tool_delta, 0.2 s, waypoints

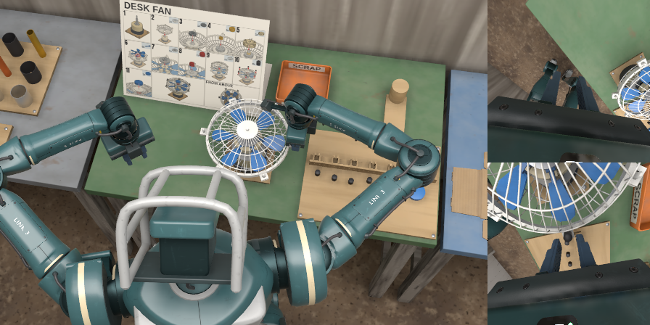R 86 1434 744, 0 100 1, 18 -1 98, 27. L -314 1346 663, -1 100 1, 88 0 47, 29. Base. Camera 1574, -3 90 43, 100 4 0

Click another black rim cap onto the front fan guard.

R460495491500499507500 L500500500
